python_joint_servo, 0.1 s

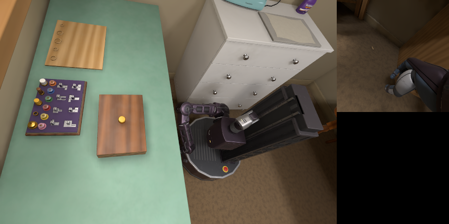R joints 105 -6 -118 116 60 -81 133, 388 108 280, 0 0 -100, 100 -7 0, 10, tips 13 23 104, 13 56 105, 6 37 63, -8 34 56, -18 33 50. Torso joints 20. Base. Camera 668 396 1490, -19 -45 -87, -97 -2 23
arm.servo_j([1.832, -0.097, -2.054, 2.031, 1.048, -1.410, 2.327])
arm.gripper.move(0.010)
arm.move_thumb(0.013, 0.023, 0.104)
arm.move_index(0.013, 0.056, 0.105)
arm.move_middle(0.006, 0.037, 0.063)
arm.move_ring(-0.008, 0.034, 0.056)
arm.move_little(-0.018, 0.033, 0.050)
torso.move(0.020)
base.move(0.000, 0.000, 0.000)

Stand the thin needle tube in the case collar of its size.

arm.servo_j([1.831, -0.097, -2.054, 2.030, 1.047, -1.409, 2.327])
arm.move_thumb(0.013, 0.024, 0.105)
arm.move_middle(0.005, 0.037, 0.062)
arm.move_ring(-0.008, 0.034, 0.055)
base.move(0.018, 0.020, 0.000)
